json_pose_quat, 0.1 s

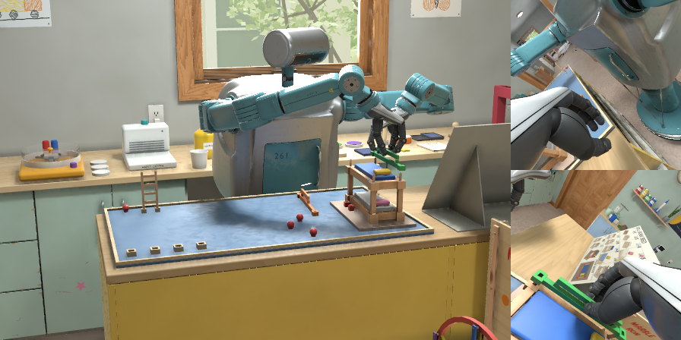R 589 73 185, 0 2 -100, 26 96 2, 1, tips 15 38 124, 24 53 126, 6 55 125. L 338 223 121, 0 0 -100, 23 97 0, 22, tips 15 -28 124, 23 -65 125, 6 -65 125. Base. Camera 2159 -974 591, -89 38 -24, 39 92 -1
{"right": {"position": [0.589, 0.073, 0.185], "rotation": [0.004, -0.132, -0.991, -0.011], "gripper": 0.001, "thumb": [0.015, 0.038, 0.124], "index": [0.024, 0.053, 0.126], "middle": [0.006, 0.055, 0.125]}, "left": {"position": [0.338, 0.223, 0.121], "rotation": [0.000, 0.117, 0.993, -0.002], "gripper": 0.022, "thumb": [0.015, -0.028, 0.124], "index": [0.023, -0.065, 0.125], "middle": [0.006, -0.065, 0.125]}, "base": [0.000, 0.000, 0.000]}

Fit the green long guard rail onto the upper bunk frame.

{"right": {"position": [0.590, 0.074, 0.179], "rotation": [0.005, -0.147, -0.989, -0.034], "gripper": 0.000, "thumb": [0.017, 0.051, 0.119], "index": [0.022, 0.045, 0.123], "middle": [0.006, 0.050, 0.122]}, "left": {"position": [0.338, 0.224, 0.121], "index": [0.023, -0.065, 0.126], "middle": [0.006, -0.066, 0.125]}}
